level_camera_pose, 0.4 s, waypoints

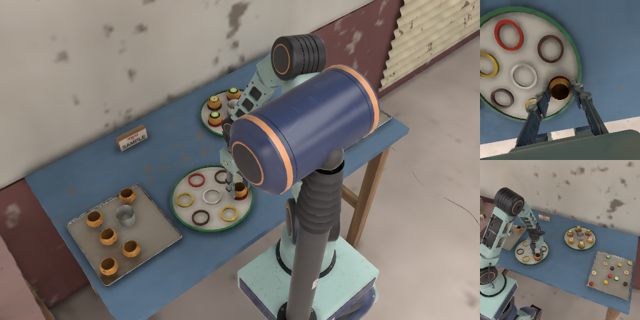R -18 1174 932, 0 100 0, 76 0 65, 48. Base. Camera 1217, -1 75 67, 100 1 0
R496793483500600500576500565048 B500500500

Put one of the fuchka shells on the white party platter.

R496794483500600500575500566061
